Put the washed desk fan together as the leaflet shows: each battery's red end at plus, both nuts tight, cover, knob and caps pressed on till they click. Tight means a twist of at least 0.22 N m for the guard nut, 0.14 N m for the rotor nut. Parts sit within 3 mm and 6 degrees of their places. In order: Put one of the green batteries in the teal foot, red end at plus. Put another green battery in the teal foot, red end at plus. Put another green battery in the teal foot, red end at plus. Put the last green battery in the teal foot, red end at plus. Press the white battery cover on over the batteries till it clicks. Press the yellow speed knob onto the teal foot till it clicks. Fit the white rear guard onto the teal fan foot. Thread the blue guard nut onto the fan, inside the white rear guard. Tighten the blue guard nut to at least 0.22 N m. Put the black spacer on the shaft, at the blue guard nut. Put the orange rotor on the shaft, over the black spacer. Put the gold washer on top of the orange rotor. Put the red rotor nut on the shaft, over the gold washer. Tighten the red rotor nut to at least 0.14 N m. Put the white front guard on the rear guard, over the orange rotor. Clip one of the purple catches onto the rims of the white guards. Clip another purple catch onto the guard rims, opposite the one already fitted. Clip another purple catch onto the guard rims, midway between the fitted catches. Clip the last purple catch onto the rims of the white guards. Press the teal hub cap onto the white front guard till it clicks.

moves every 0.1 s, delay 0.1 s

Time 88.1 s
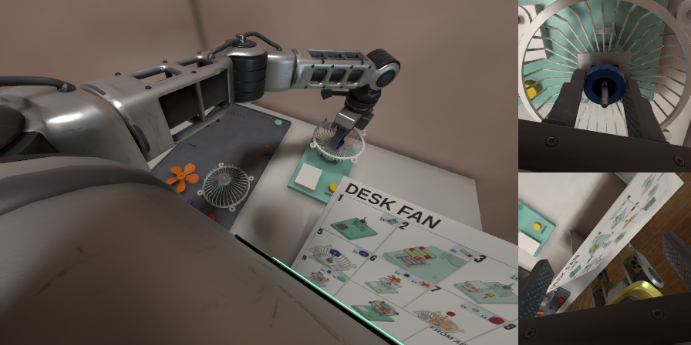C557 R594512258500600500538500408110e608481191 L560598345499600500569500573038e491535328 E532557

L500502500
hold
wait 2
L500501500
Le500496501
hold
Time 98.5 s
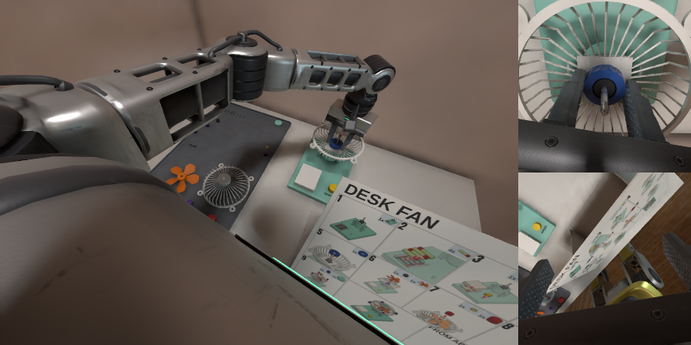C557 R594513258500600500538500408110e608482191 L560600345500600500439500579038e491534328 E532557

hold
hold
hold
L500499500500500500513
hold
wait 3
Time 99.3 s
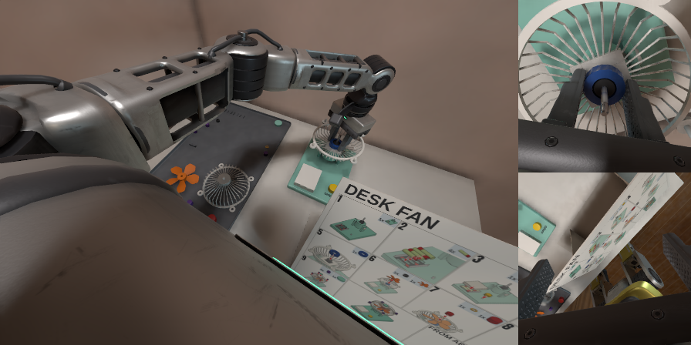C557 R594513258500600500538500408110e608482191 L560600345500600500456500590038e491534328 E532557

hold
L500500500500488500500
L500501500500465500500
L499501500500449501500e501499500
L500500500500444500500
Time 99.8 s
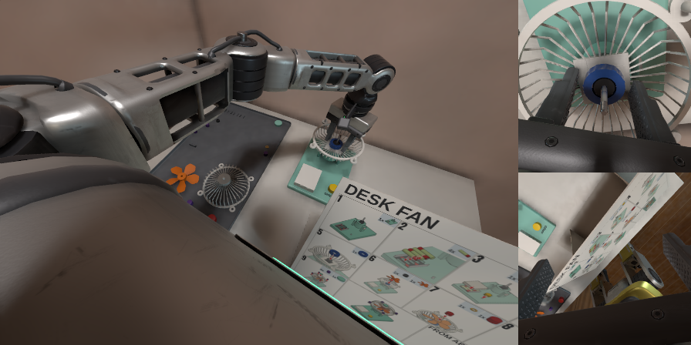C557 R594513258500600500538500408110e608481191 L560600345500600500422500562051e491533328 E532557

L501499500500443500500
L500500500500443500500e500498500
L500501500500444500500
L500500500500444500500
L499500500500443500500
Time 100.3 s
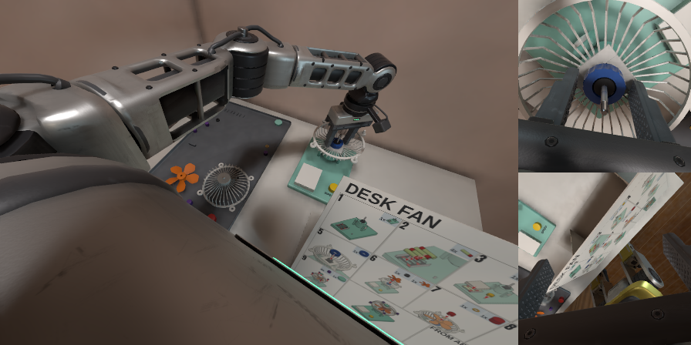C557 R594512258500600500538500408110e608481191 L560599345500600500407500462051e491533328 E532557

L500500500500443500500
L500500500500443500500e501499500
L500500499500444500500
L500500500500444500500
L500500500500443500500
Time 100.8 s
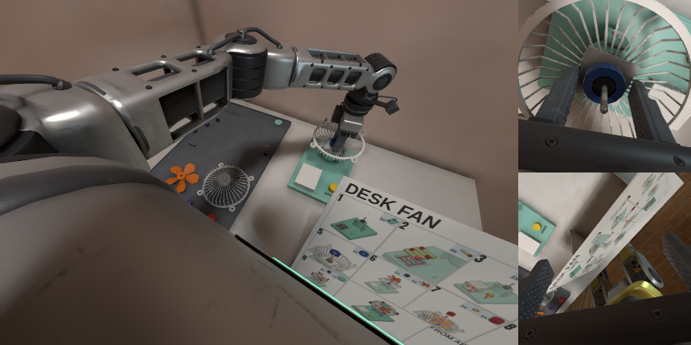C557 R594512258500600500538500408110e608481191 L560599345500600500477500403051e491533329 E532557

L500500500500443500500e500498500
L500500500500444500500
L500500500500443499500
L500500500500443499500
L500500500499443500500
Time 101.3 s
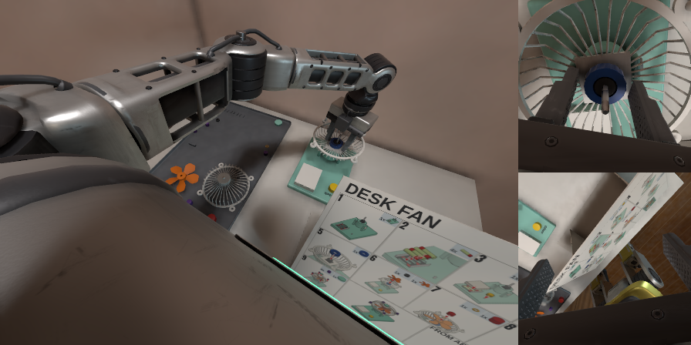C557 R594512258500600500538500408110e608481191 L560599345501600500580500440051e490534329 E532557

L500500500500444500500e500500499
L500500500500444500500
L500500500500443500500
L500500500500443500500e500500500
L500500500500444500500
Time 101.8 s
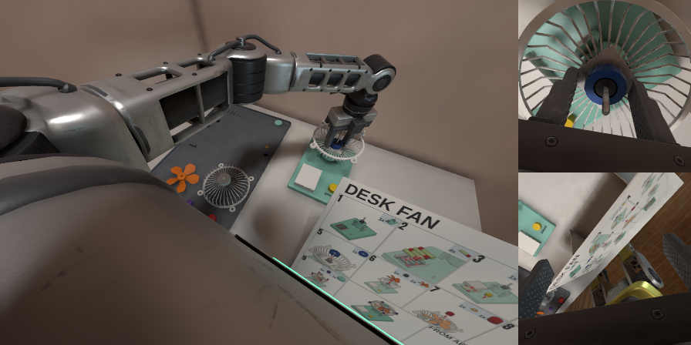C557 R594513258500600500538500408110e608481191 L560600345500600500591500541051e491535328 E532557

L500500500500444500500
L500500500500443499500e500499501
L500500500500456500500
L500500500500478500500
L500500499500494500460
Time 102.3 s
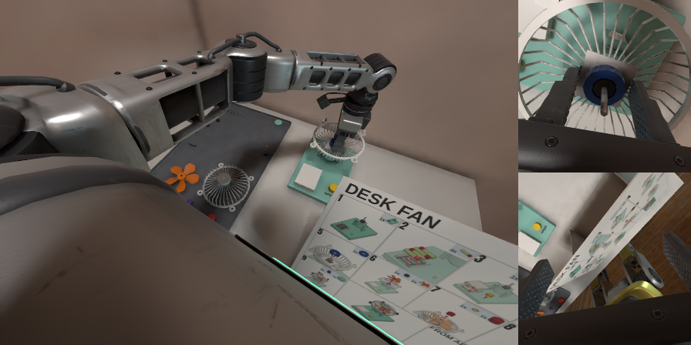C557 R594512258500600500538500408110e608481191 L560600345500600500534500594051e491535328 E532557

L500500500500500500460
L500500501500501500460
L500500500500500500490
L500500500500500500490
L500500500500500500490
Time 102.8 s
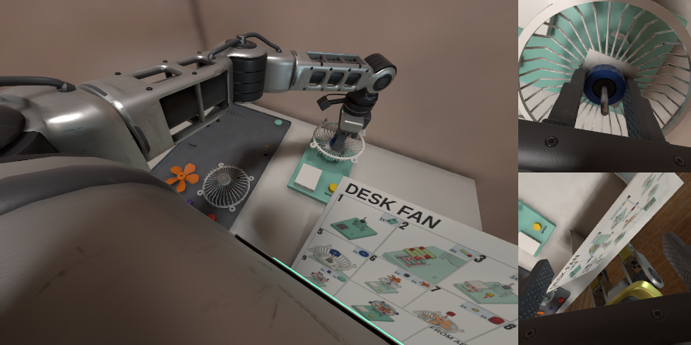C557 R594512258500600500538500408110e608481191 L560600345500600500532500595038e491535328 E532557

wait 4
L500500500500524500500
L500500500500547500500
L500500500500556500500
L500500500500557500500
L500500500500557500500e500496501
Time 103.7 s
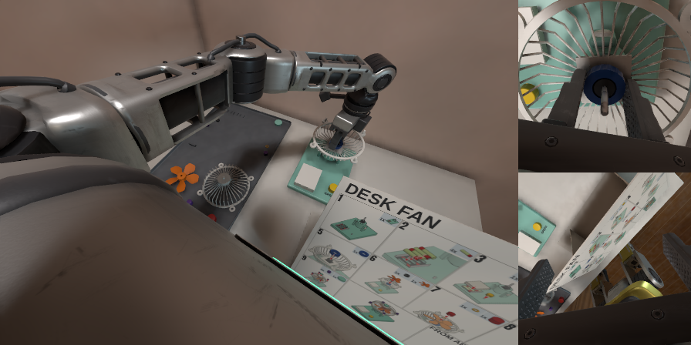C557 R594512258500600500538500408110e608481191 L560600345500600500577500564038e491535328 E532557

L500500500500557500500
L500500500500557500500
L500500500500557500500
L500500500500557500500e500497500
L499500500500557500500
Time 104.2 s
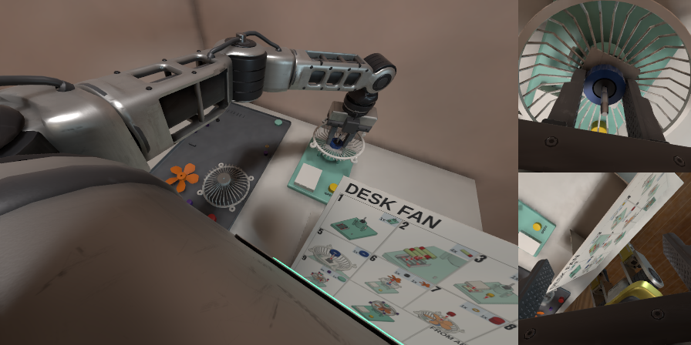C557 R594512258500600500538500408110e608481191 L560600345500600500589500454038e491534328 E532557

L499500500500557500500
L499500500500556500500
L499500500500556500500
L499500500500557501500e501498499
L499500500500557501500
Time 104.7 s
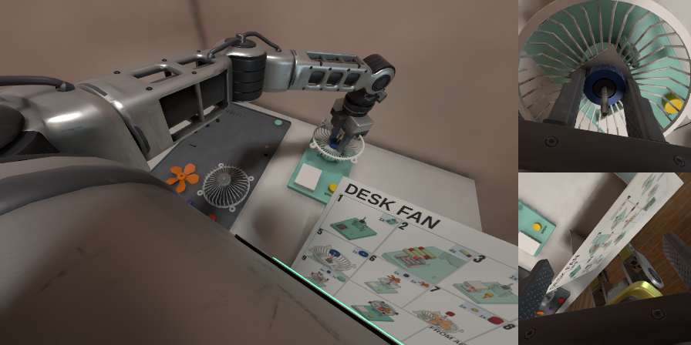C557 R594513258500600500538500408110e608481191 L560600345501600500504500400038e491535328 E532557

L499500500500557500500
L499500500500557500500e500497501
L499500500501557500500
L499500501501557500500
L499500501500557500500
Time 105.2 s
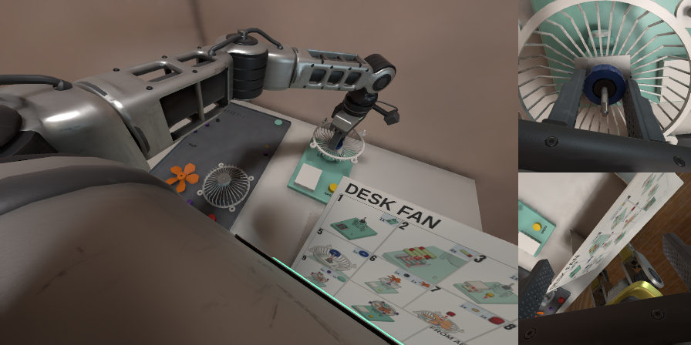C557 R594512258500600500538500408110e608481191 L560600345500600499421500439038e491533328 E532557

L499500501500557500500e501497500
L499500501501556500500
L500500501501556500500
L500500501500557500500
L500500501500557500500
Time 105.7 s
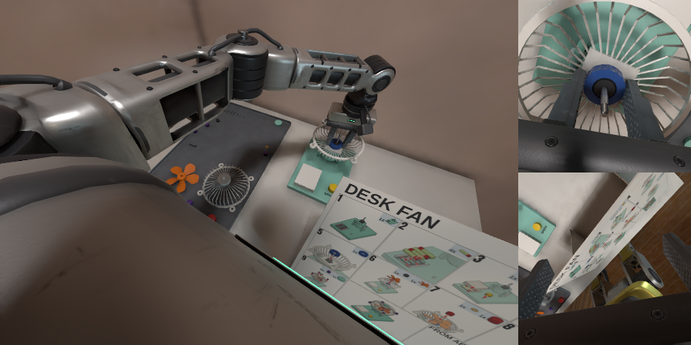C557 R594513258500600500538500408110e608481191 L560600345500600500408500539038e491534328 E532557

L500500501500553500500e500498500
L500500501500533500500
L500500501500512500500
hold
hold
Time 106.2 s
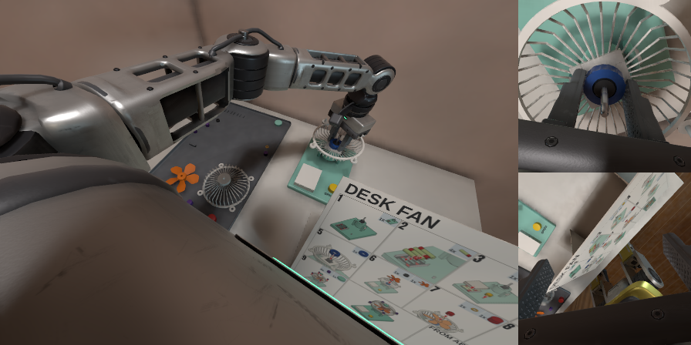C557 R594513258500600500538500408110e608482191 L560600345500600500457500590038e491533328 E532557

L500500501500500500513
hold
hold
hold
L500499499500496500500
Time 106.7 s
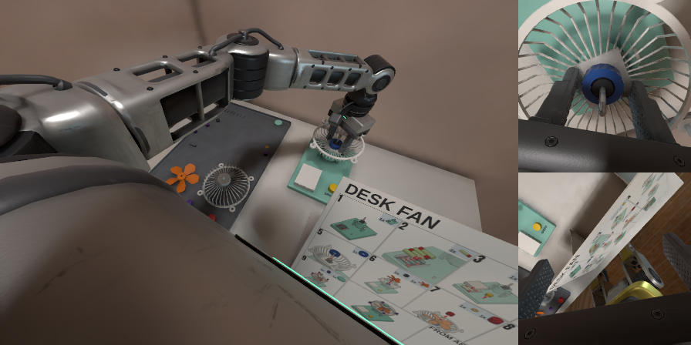C557 R594513258500600500538500408110e608481191 L560600346500600500457500590051e491533328 E532557

L500500499500476500500
L500500500500454500500
L500500500500444500500e499500500
L500500500500443500500
L500500500500443500500e500497501
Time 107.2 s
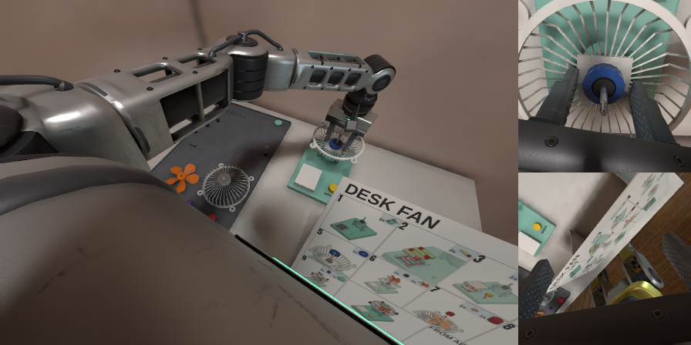C557 R594513258500600500538500408110e608481191 L560600345500600500416500554051e491534328 E532557

L500501500500443500500
L500500500500443500500
L500499500500442500500
L500500500500442500500
L500500499500443500500e501499500
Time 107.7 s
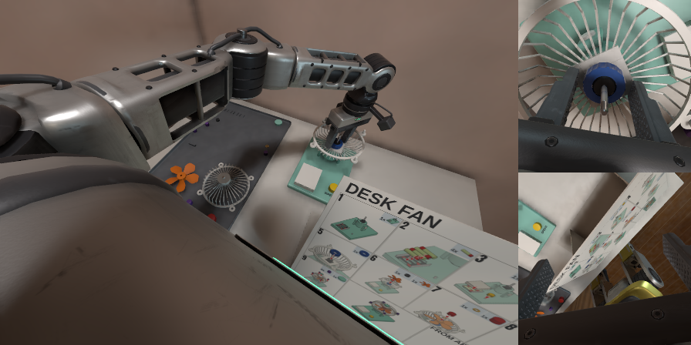C557 R594512258500600500538500408110e608481192 L560599345500600500412500452051e491533328 E532557

L500500499500443500500
L501500500500443500500
L500501500500443500500
L500500500500442500500e500499500
L500500500500442500500
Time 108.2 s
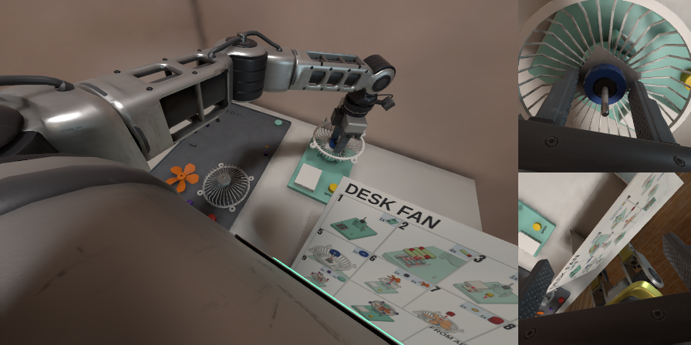C557 R594512258500600500538500408110e608481191 L560600345500600500500500400051e491535328 E532557

L500499500500443500500
L500500500500443500500
L500500501500443500500e499498500
L500500500500442499500
L500500500500442499500
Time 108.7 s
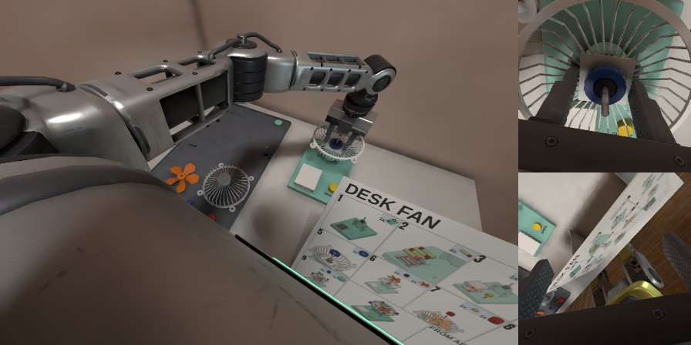C557 R594512258500600500538500408110e608481191 L560600345500600500588500452051e491534328 E532557

L500500500500443500500
L500500500500447500500
L500500499500466500500
L499501500500488500460
L500500500500498500460e500497500
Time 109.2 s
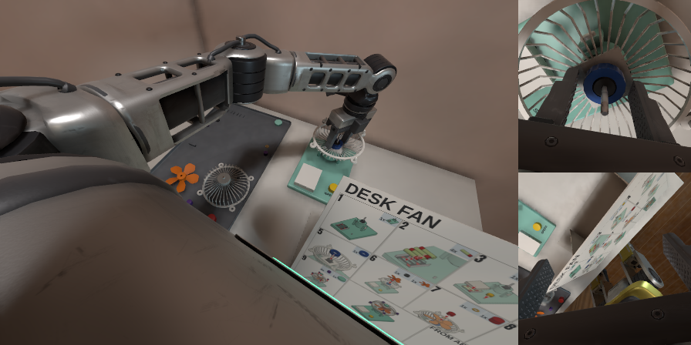C557 R594512258500600500538500408110e608481191 L560600345500600500590500543051e491536328 E532557

L500500500500500500461e500497500
Le499499500
hold
hold
hold
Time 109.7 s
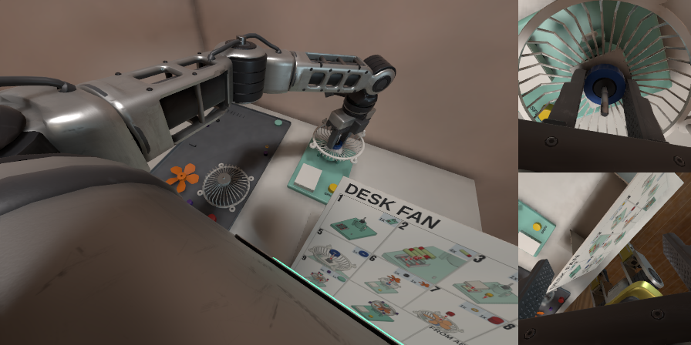C557 R594512258500600500538500408110e608481191 L560600345500600501590500543038e491535328 E532557

L500500500500524500500
L500501500500548500500
L500502500500557500500e500497501
L500502500500557500500
L500503500500558500500
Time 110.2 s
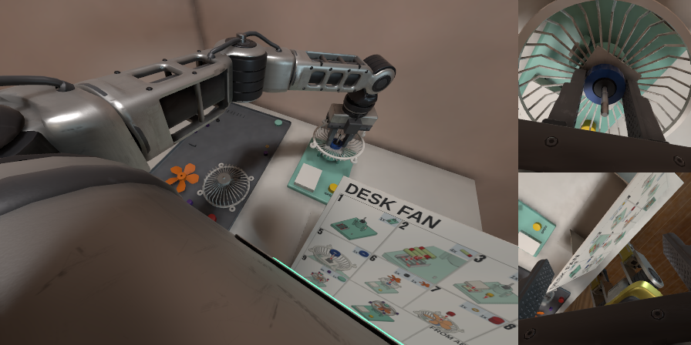C557 R594512258500600500538500408110e608481192 L560600345500600500598500479038e491534328 E532557

L500504500500558501500
L500504500500558501500
L499505500500558500500e501500500
L499505500500558500500e500497501
L499505500500557501500
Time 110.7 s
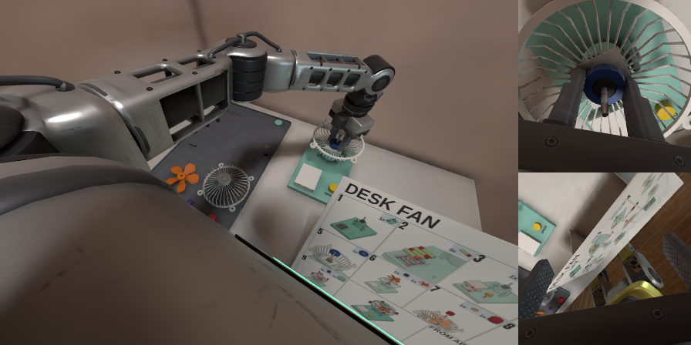C557 R594513258500600500538500408110e608482192 L560601345501600500527500404038e491535328 E532557

L499505500500557501500
L499505500500556500500
L499505500500546500500
L499505500500534501500
L499505500500529501500
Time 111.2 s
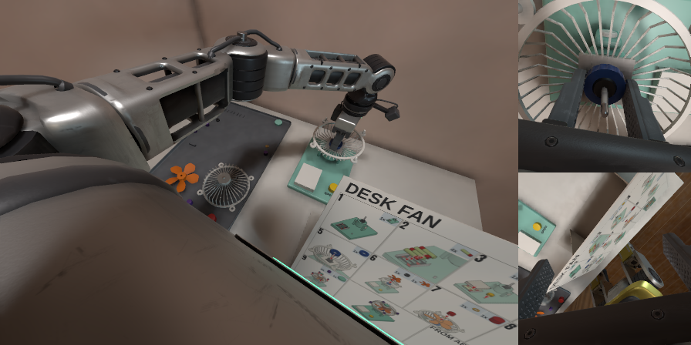C557 R594512258500600500538500408110e608481192 L560600345501600500438500422038e491534328 E532557

L499505500500527500500e501499500
L499505500500517500500
hold
L500504500500503501500
hold
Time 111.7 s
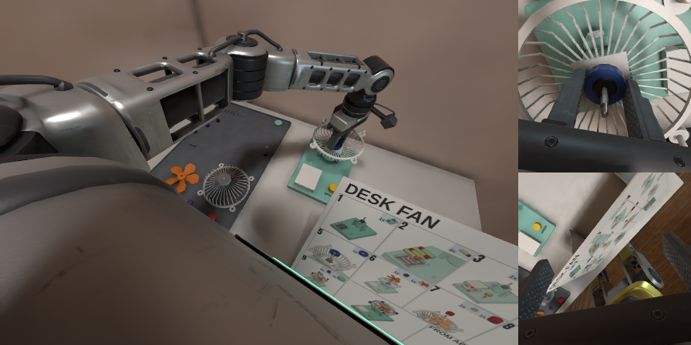C557 R594513258500600500538500408110e608481192 L560601345501600500418500443038e491534328 E532557

hold
L500500500500500500500
hold
hold
hold
L500500500500500500513
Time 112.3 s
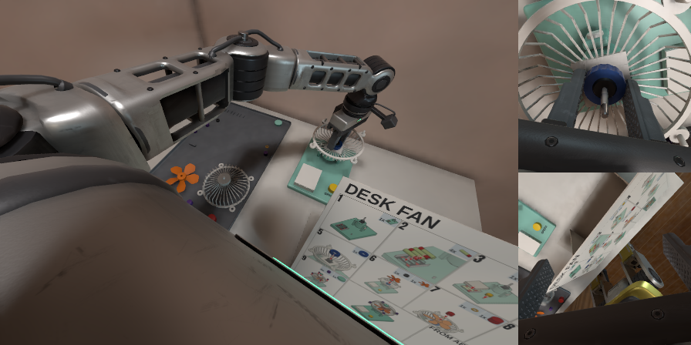C557 R594512258500600500538500408110e608481191 L560601345500600500418500443038e491534328 E532557

hold
hold
L500497501
L500492501500501500500
L500481500
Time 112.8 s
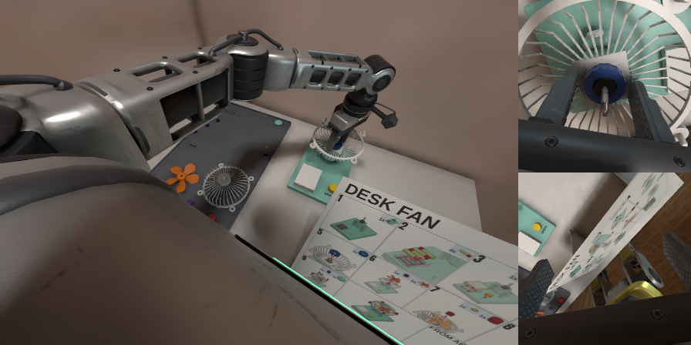C557 R594513258500600500538500408110e608481191 L560600345500600500417500444051e491534328 E532557

L499471499
L498465501
L496465502500500500475
L486474507
L474486513e473491513
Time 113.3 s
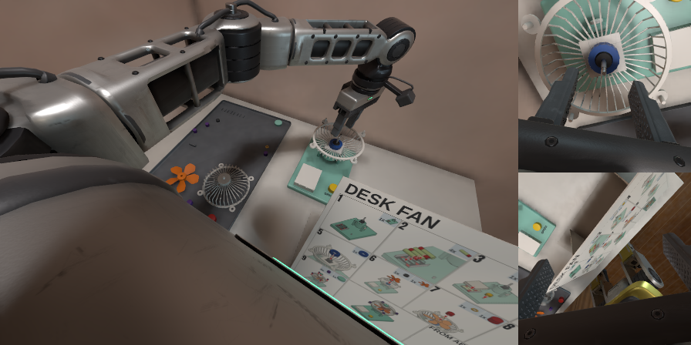C557 R594513258500600500538500408110e608481191 L559584346501600500417500444037e489527330 E532557

L460500520e462496516
L452509525
L448515527
L447515527
L447515527
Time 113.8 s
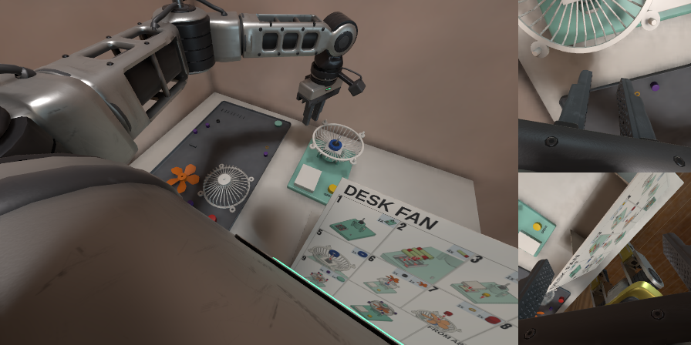C557 R594514258500600500538500408110e608482191 L535587358500600500417500444026e468527338 E532557

L447515526e458503503
L447515526e459501500
L447513527
L447514527
L447515527
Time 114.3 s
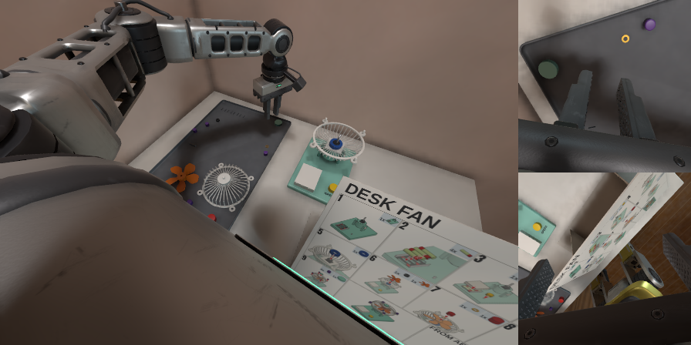C557 R594512258500600500538500408110e608481191 L506594372500600500417500444026e445528339 E532557

L447515527
L447515527
L447515527e480500494
L448514527
L448514526
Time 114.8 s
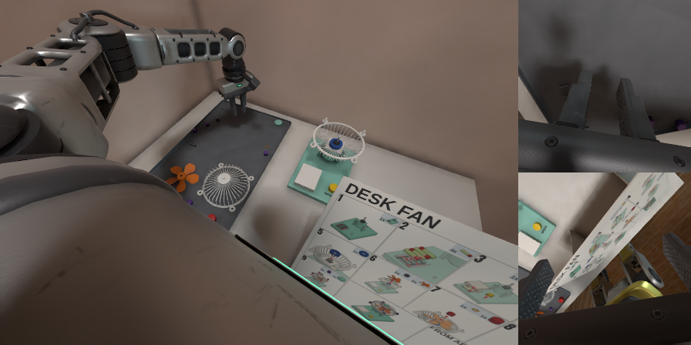C557 R594512258500600500538500408110e608481191 L477602387500600500417500444026e431530336 E532557

L449515525
L457517522
L468518517
L482516509
L492512504
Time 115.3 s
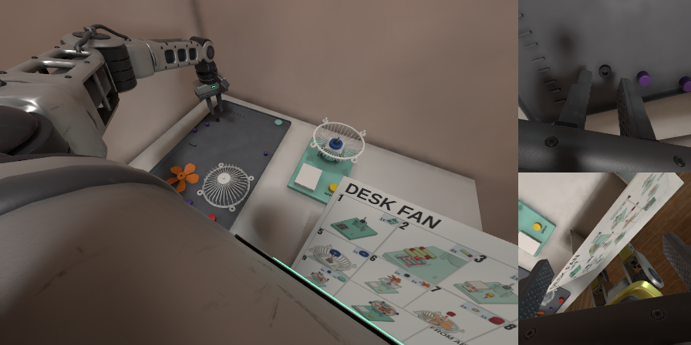C557 R594512258500600500538500408110e608481191 L454611398501600499417500444026e429536334 E532557

L498507501
hold
hold
L501506501
L501512501500501501500
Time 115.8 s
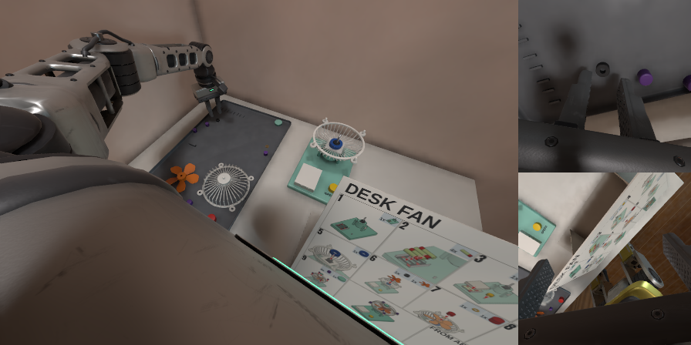C557 R594512258500600500538500408110e608481191 L454613399500600500417500444026e430536334 E532557

L502516501
L501517501
L500514500
L500510500
hold
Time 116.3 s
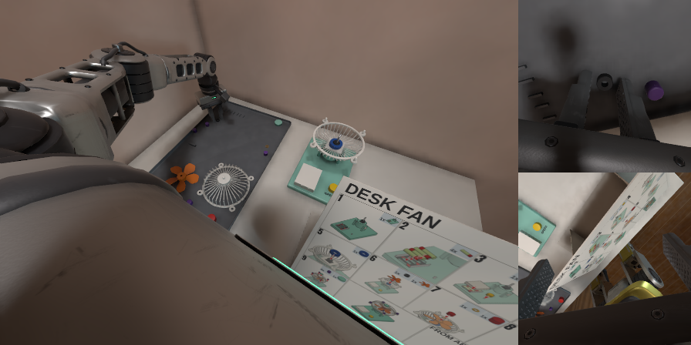C557 R594512258500600500538500408110e608481191 L454621399500600500417499445026e434541335 E532557

hold
hold
L500500500500500500474
hold
hold
hold
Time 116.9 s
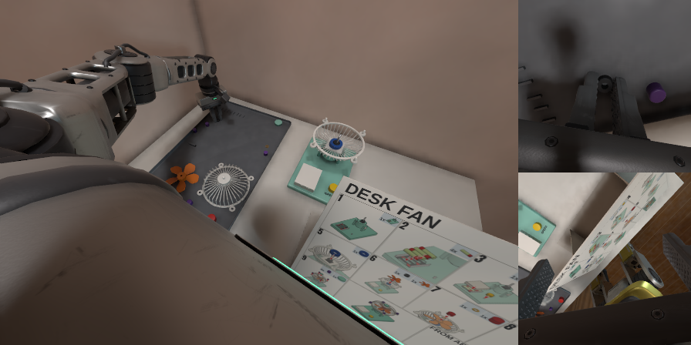C557 R594512258500600500538500408110e608481191 L454622399500600500417500445015e435541335 E532557

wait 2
L502495499
L505489497
L514483492
L526479487e490484500
L540479480e495484501
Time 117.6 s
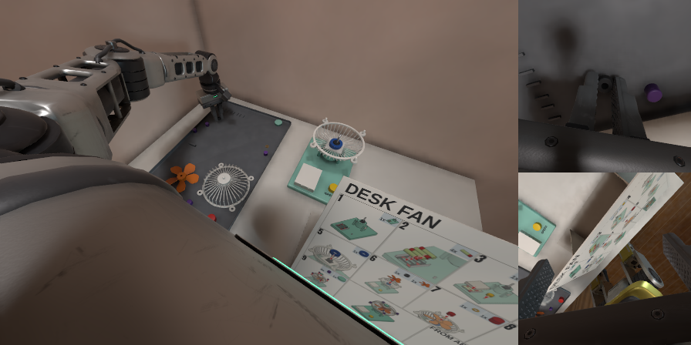C557 R594512258500600500538500408110e608481191 L459616397500600500416500445015e431537335 E532557

L548480476e501488502
L551482474e505492502
L552482474500501500500e511493504
L553482473e516494505
L552481473e521494506
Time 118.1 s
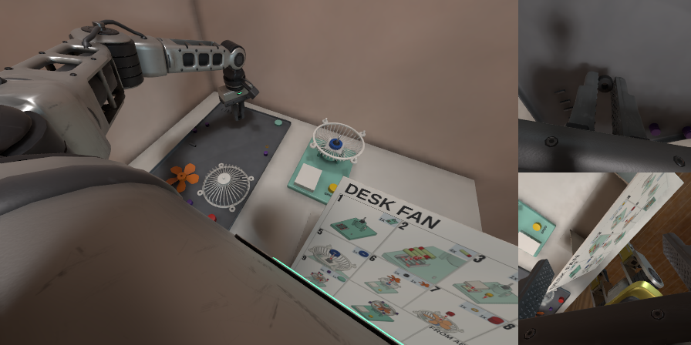C557 R594513258500600500538500408110e608481191 L482607385499600500416500445015e433533336 E532557

L552481474e525494506
L552481474499501499500e528495505
L552482473e533495505
L552482473
L552481474
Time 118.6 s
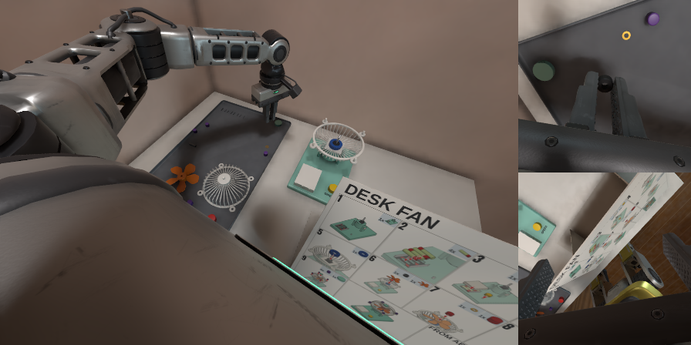C557 R594513258500600500538500408110e608481191 L511597371500600500416500446015e447530339 E532557

L552481474
L552481474500501500500
L552482474e546490493
L552482474
L551482474
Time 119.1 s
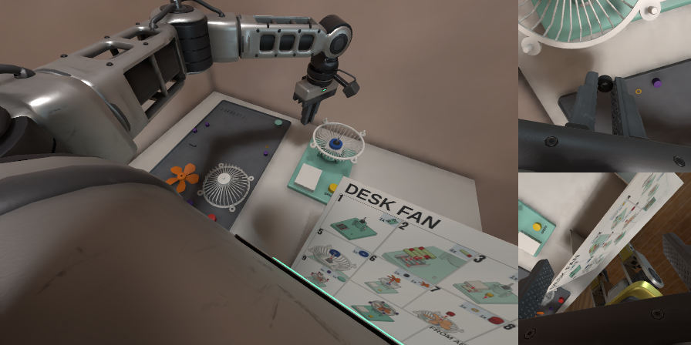C557 R594512258500600500538500408110e608481191 L542586355499600500415499447015e475525336 E532557

L544486477
L534492482
L521500490
L510505496
L503506499
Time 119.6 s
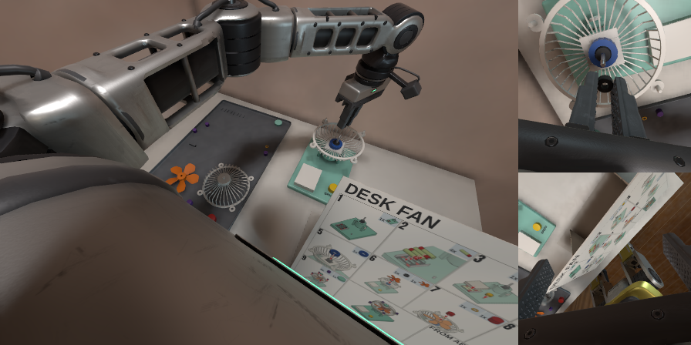C557 R594512258500600500538500408110e608481192 L560581346499600500415499447015e490525330 E532557

L500503500
L500501500
hold
hold
L499504500
L499508499
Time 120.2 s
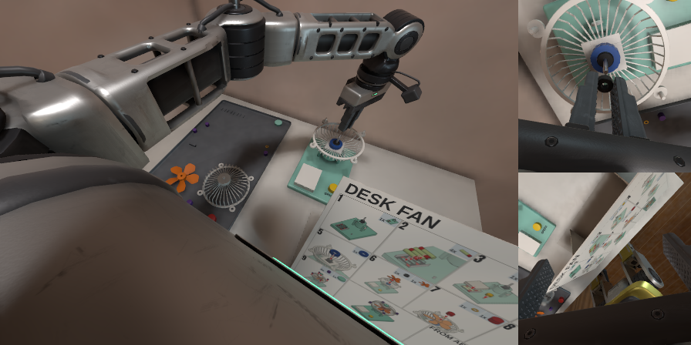C557 R594512258500600500538500408110e608481191 L560583346500600500415499447015e490525330 E532557

L499512500
L500514500
L500512500500501500500
L500507500
hold
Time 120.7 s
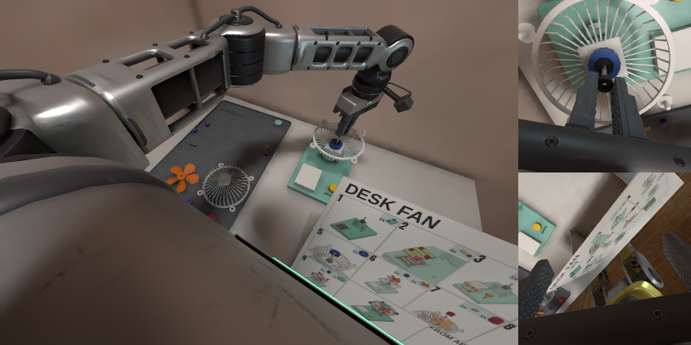C557 R594512258500600500538500408110e608481191 L560588345499600500415499448015e490528329 E532557

hold
hold
L500505500
L500510500
L500515500
L500517500e503506498
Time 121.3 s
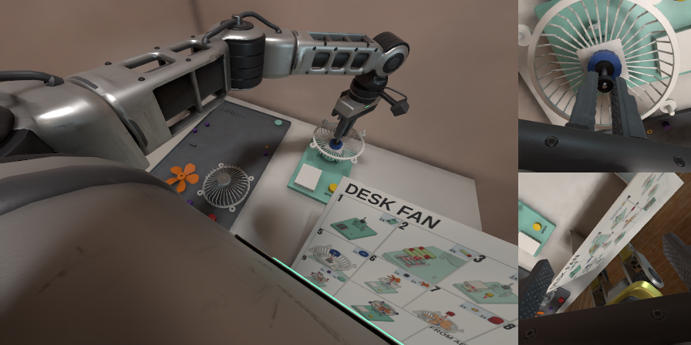C557 R594512258500600500538500408110e608481191 L560591345500600500415499448015e490530329 E532557

L500514500e502502499
L500509500e502503499
hold
hold
hold
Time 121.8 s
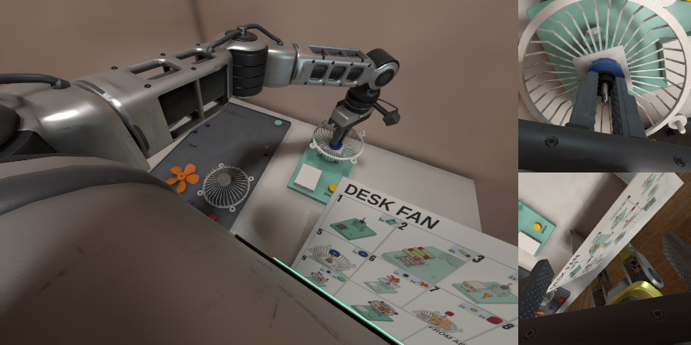C557 R594513258500600500538500408110e608482191 L560598345500600500415499448015e491533328 E532557

hold
L500500500500500500510
hold
hold
hold
L500497500
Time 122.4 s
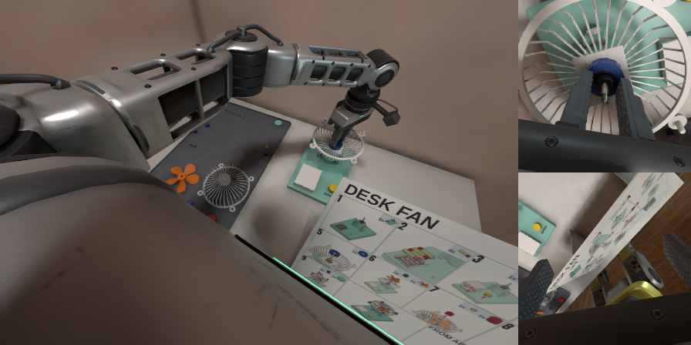C557 R594513258500600500538500408110e608482191 L560598345500600500415499448025e491533328 E532557

L500491500
L500481500
L500470500
L494468499
L483474497
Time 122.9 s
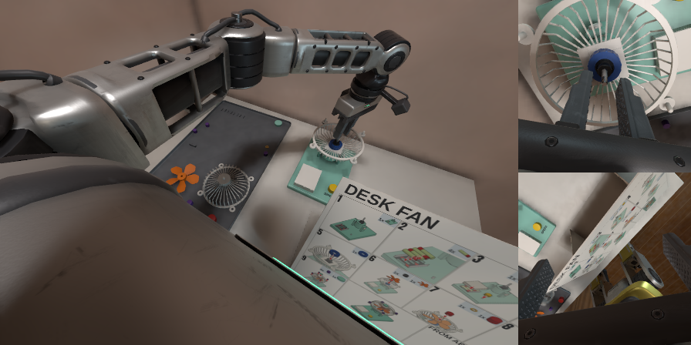C557 R594513258500600500538500408110e608482191 L559586345500600500415500448025e489527330 E532557

L468487496500500500512e464491517
L454500494500501500500e452497519
L444510492e443503517
L439514491499501501500e440506512
L438515491499502501500e440506507
